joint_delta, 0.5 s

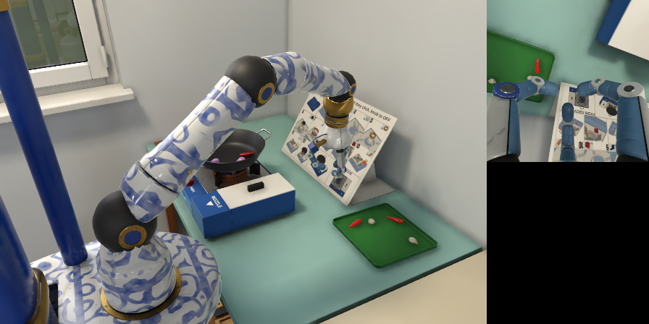R joints -5 47 19 68 -11 65 -57, 622 172 164, 2 7 -100, 18 98 8, 30, tips 0 -23 133, 20 11 132, -20 11 132. Torso joints 525. Base. Camera 55 -609 738, 32 81 -50, 92 -39 -5

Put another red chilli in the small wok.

R585631535437443439206499t500500500i500500501m500500500 B500500500
